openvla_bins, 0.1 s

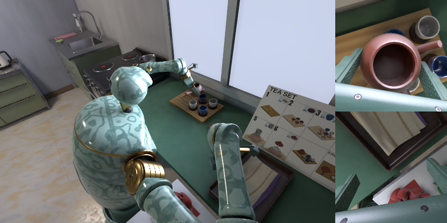R 202 225 603, 21 74 64, 19 62 -76, 110. L 182 -144 1104, 57 60 56, 12 61 -78, 88. Base. Camera 1519, -12 -76 -64

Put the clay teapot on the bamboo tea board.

128 128 128 128 128 128 255 121 125 135 128 129 129 182 128 128 128
